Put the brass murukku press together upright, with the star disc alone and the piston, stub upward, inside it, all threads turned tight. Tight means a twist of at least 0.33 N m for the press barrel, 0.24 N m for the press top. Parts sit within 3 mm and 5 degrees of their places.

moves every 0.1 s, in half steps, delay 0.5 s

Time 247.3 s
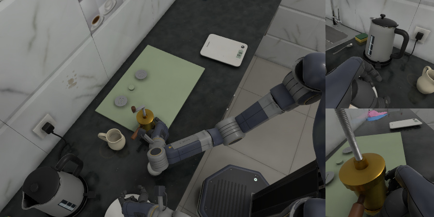C561 R476739359445571545563500577066t515492624i515601625m506543574r490540566l479539559e558712342 L467707285478570568595500531022t515479625i515428626m506457575r490460566l479461560e556724233

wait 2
Rt500501500
R500500502500500500500t500511500i500492500
Rt500514500i500489500
Rt500512500i500489500
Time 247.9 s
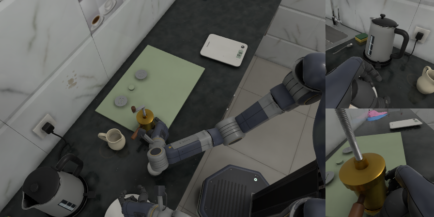C561 R476739359445571545563500578066t515492624i515601625m506543574r490540566l479539559e558712342 L467707285478570568595500531022t515479625i515428626m506457575r490460566l479461560e556724233

Rt500513500i500489500
Rt500501500i500488500
Rt500511500i500493500m500500499r500500499
Rt501524498i501481499m500500497r500500497l500500498
R501500504500496500500t503537495i503469496m500500497l501500497
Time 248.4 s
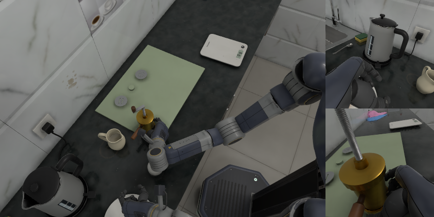C561 R476739359445570545563500577049t515504624i515591625m506543574r490540566l479539559e558712342 L467707286478570568595500531022t515479625i515428626m506457575r490460566l479461560e556724233

R502500508500484500500t503536494i503468495m500500497r500500497
R504500516500470500500t503537493i503466494m500500497r500500497l501501497
R505500523500452500500m500500497r500500497
R506500527500438500500m500500497r500500497l500500498
R507500529500432500500t502536493m500500497r500500497l500500498
